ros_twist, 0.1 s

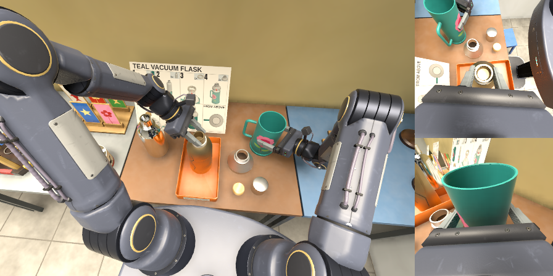R 539 -126 105, 45 85 -27, 88 -47 0, 103. L 382 121 233, -2 -61 -79, -100 4 0, 40. Base. Head 13 58. Camera 40 15 798, 52 12 -85, 22 -97 0

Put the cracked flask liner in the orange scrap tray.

right_twist: {linear: {x: 0.000, y: 0.000, z: 0.000}, angular: {x: 0.00, y: 0.00, z: 0.00}}
right_gripper: {position: 0.093}
left_twist: {linear: {x: 0.000, y: 0.000, z: 0.000}, angular: {x: 0.00, y: 0.00, z: 0.00}}
left_gripper: {position: 0.053}
cmd_vel: {linear: {x: 0.000, y: 0.000}, angular: {z: 0.00}}
head: {pan: 0.00, tilt: 0.00}
